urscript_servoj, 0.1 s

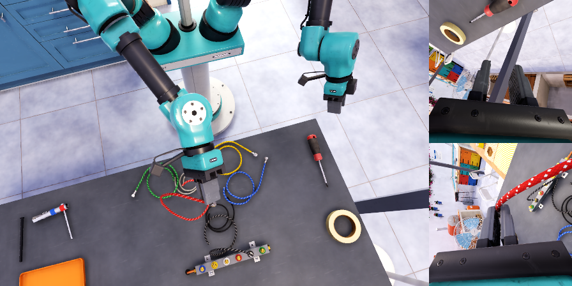R joints -16 38 88 -111 25 -19, 839 -88 1207, 90 -1 -43, -37 -51 -78, 6. L joints 3 19 115 -66 25 93, 645 369 1060, 51 13 -85, -63 73 -26, 30. Camera 906 -84 1769, -32 6 -95, 25 97 -2
servoj([-0.2786, 0.6552, 1.5305, -1.9358, 0.4438, -0.3284]) # right
rq_move(239) # right
servoj([0.0492, 0.3364, 2.0083, -1.1560, 0.4377, 1.6218]) # left
rq_move(173) # left

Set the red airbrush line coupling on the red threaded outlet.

servoj([-0.2425, 0.7213, 1.5292, -2.0384, 0.3966, -0.4638]) # right
rq_move(255) # right
servoj([0.0494, 0.3362, 2.0084, -1.1552, 0.4371, 1.6209]) # left
